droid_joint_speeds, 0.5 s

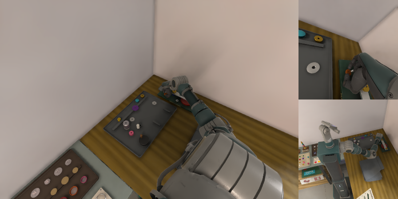R joints 3 44 18 69 42 -52 -4, 477 -598 15, 2 -1 -100, 91 -41 2, 8, tips 18 30 107, 18 61 108, 6 45 61, -10 43 56, -22 42 51. Torso joints 763. Base. Head -46 48. Camera 105 -61 682, 47 -48 -74, -72 -70 0

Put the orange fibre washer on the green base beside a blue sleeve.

[0.00, 0.01, 0.08, -0.07, 0.25, -0.02, -0.13, 1.00, 0.000, 0.000, 0.000, 0.000, 0.000, 0.000, 0.000, 0.000, 0.000, 0.000, 0.000, 0.000, 0.000, 0.000, 0.000, 0.000, 0.000, 0.000, 0.000, 0.00, 0.00]
